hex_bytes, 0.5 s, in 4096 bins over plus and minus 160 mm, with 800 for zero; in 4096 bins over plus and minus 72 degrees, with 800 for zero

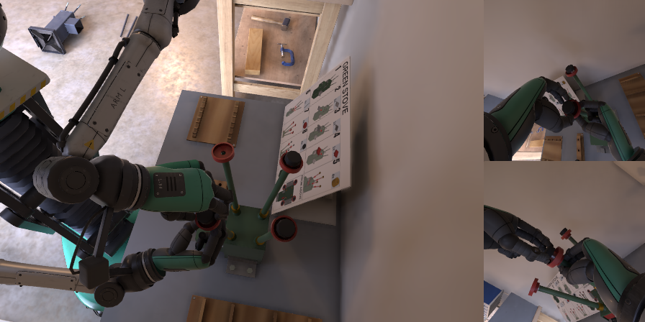R -39 536 195, 47 -18 86, 87 -8 -49, 0, tips 16 47 121, 23 52 125, 5 44 122, -10 43 56, -22 42 51. L -53 481 174, 16 98 12, -97 18 -16, 31, tips 15 -24 124, 24 -69 125, 6 -70 125, -10 -40 66, -21 -39 59. Base. Camera 883, 2 87 49, 100 -2 0

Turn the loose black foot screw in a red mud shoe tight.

800800800800800800FFF8008008008008008008008008008008008008008008008128178027FE809875C6E8027CD80D80184080480084C801800800800800800800800800800
